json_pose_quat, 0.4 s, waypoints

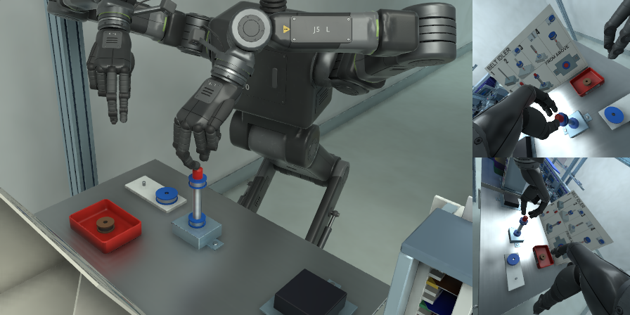R 506 -83 186, 3 3 -100, 83 56 4, 96, tips 15 -12 123, 24 105 124, 7 106 125, -10 40 66, -22 39 60. L 559 125 162, -3 1 -100, -98 19 3, 12, tips 15 -32 124, 24 -60 125, 7 -59 125, -10 -43 56, -22 -42 51. Camera 1180 540 588, -76 -42 -49, -50 86 5
{"right": {"position": [0.506, -0.083, 0.186], "rotation": [0.009, 0.467, 0.884, 0.020], "gripper": 0.096, "thumb": [0.015, -0.012, 0.123], "index": [0.024, 0.105, 0.124], "middle": [0.007, 0.106, 0.125], "ring": [-0.010, 0.040, 0.066], "little": [-0.022, 0.039, 0.060]}, "left": {"position": [0.559, 0.125, 0.162], "rotation": [0.010, 0.637, -0.771, -0.012], "gripper": 0.012, "thumb": [0.015, -0.032, 0.124], "index": [0.024, -0.060, 0.125], "middle": [0.007, -0.059, 0.125], "ring": [-0.010, -0.043, 0.056], "little": [-0.022, -0.042, 0.051]}}

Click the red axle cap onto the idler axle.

{"right": {"position": [0.507, -0.084, 0.185], "index": [0.024, 0.106, 0.124], "little": [-0.021, 0.039, 0.060]}, "left": {"position": [0.535, 0.161, 0.223], "rotation": [0.010, 0.636, -0.771, -0.014], "gripper": 0.048, "thumb": [0.015, -0.013, 0.124], "index": [0.024, -0.080, 0.125], "middle": [0.007, -0.080, 0.125], "ring": [-0.010, -0.040, 0.062], "little": [-0.021, -0.040, 0.057]}}
